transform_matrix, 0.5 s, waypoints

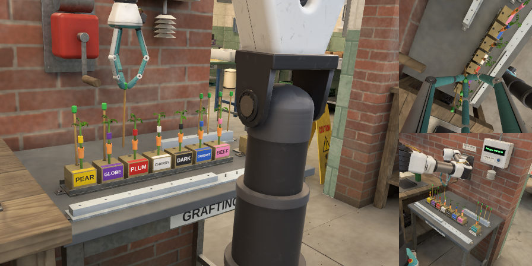R 520 73 246, 0 0 -100, -99 -12 0, 7, tips 0 -9 198, 8 5 199, -10 6 198. Camera -446 414 401, 83 -49 -27, -50 -86 5
matrix: 0.117 -0.993 0.000 0.520 -0.993 -0.117 0.001 0.073 -0.001 0.000 -1.000 0.246; gripper: 0.007; thumb: 0.000 -0.009 0.198; index: 0.008 0.005 0.199; middle: -0.010 0.006 0.198

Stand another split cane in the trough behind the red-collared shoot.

matrix: 0.117 -0.993 -0.001 0.491 -0.993 -0.117 0.000 0.065 0.000 0.001 -1.000 0.234; gripper: 0.000; thumb: 0.000 -0.001 0.195; index: -0.002 -0.001 0.194; middle: 0.001 0.000 0.194
